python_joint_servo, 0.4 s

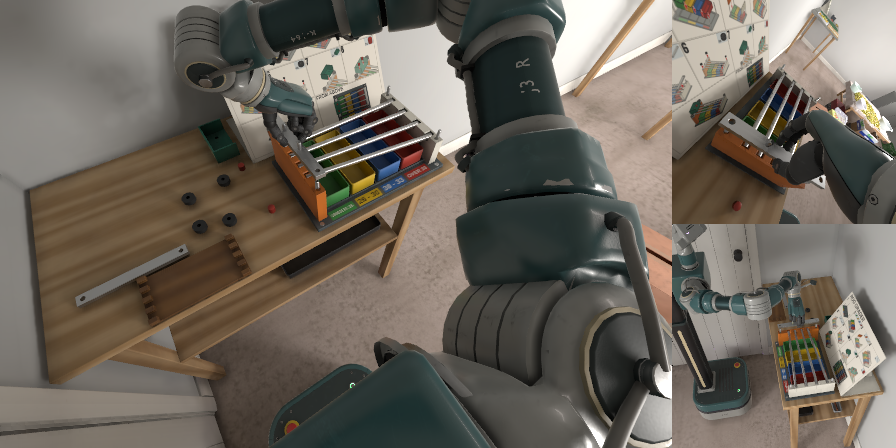R joints 110 36 -117 100 -95 104 -33, 530 -200 163, -1 2 -100, 3 -100 -2, 18, tips 15 30 124, 23 63 125, 6 63 125, -10 43 56, -22 42 51. Torso joints 637. Base. Head -32 59. Camera 112 -40 563, 44 -27 -86, -53 -85 0
arm.servo_j([1.923, 0.625, -2.034, 1.744, -1.659, 1.812, -0.584])
arm.gripper.move(0.018)
arm.move_thumb(0.015, 0.030, 0.124)
arm.move_index(0.023, 0.063, 0.125)
arm.move_middle(0.006, 0.063, 0.125)
arm.move_ring(-0.010, 0.043, 0.056)
arm.move_little(-0.022, 0.042, 0.051)
torso.move(0.637)
base.move(0.000, 0.000, 0.000)
head.move(-0.559, 1.022)

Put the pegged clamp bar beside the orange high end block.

arm.servo_j([1.919, 0.626, -2.035, 1.747, -1.665, 1.809, -0.573])
arm.gripper.move(0.003)
arm.move_thumb(0.016, 0.040, 0.121)
arm.move_index(0.023, 0.058, 0.124)
arm.move_middle(0.006, 0.058, 0.123)
arm.move_little(-0.021, 0.042, 0.051)
